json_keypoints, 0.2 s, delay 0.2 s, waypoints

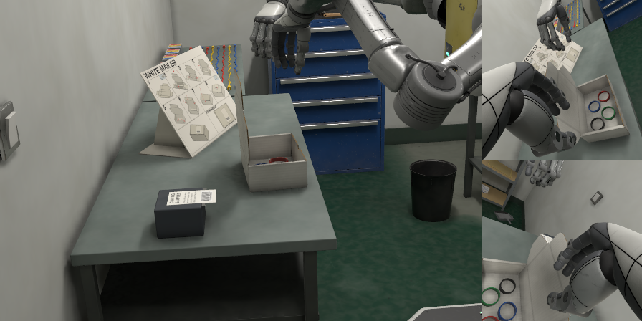R 605 -135 1208, 12 17 -98, 47 86 21, 34, tips 15 26 134, 25 76 136, 7 76 135, -12 76 131. L 571 153 1235, 4 -10 -99, -34 93 -11, 34, tips 14 -26 134, 25 -76 135, 6 -76 135, -12 -76 131. Base. Camera 732 1680 1580, -1 -94 -35, -100 4 -6
{"right": {"points": [590.1, -156.1, 1324.8, 592.5, -158.2, 1201.9, 617.6, -112.2, 1213.3], "thumb": [14.5, 25.9, 134.2], "index": [25.1, 75.8, 135.8], "middle": [7.0, 75.6, 135.3], "ring": [-11.6, 76.4, 131.1]}, "left": {"points": [566.2, 165.1, 1354.6, 562.2, 178.0, 1232.4, 580.7, 128.0, 1238.3], "thumb": [14.5, -25.9, 134.3], "index": [25.1, -75.5, 135.3], "middle": [6.0, -76.0, 135.0], "ring": [-11.7, -76.2, 131.4]}, "base": [0.0, 0.0, 0.000]}

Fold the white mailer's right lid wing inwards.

{"right": {"points": [587.0, -221.3, 1266.4, 601.1, -214.6, 1140.9, 645.2, -157.2, 1174.3], "thumb": [12.0, 13.0, 134.2], "index": [25.1, 89.1, 135.8], "middle": [6.8, 89.1, 135.3], "ring": [-11.6, 89.7, 131.2]}, "left": {"points": [567.6, 130.5, 1265.1, 563.4, 152.7, 1143.3, 577.2, 93.3, 1147.3], "thumb": [13.9, -22.3, 134.3], "index": [25.1, -79.5, 135.3], "middle": [6.0, -79.4, 135.0], "ring": [-11.6, -80.1, 131.4]}, "base": [-0.1, -0.7, 0.001]}
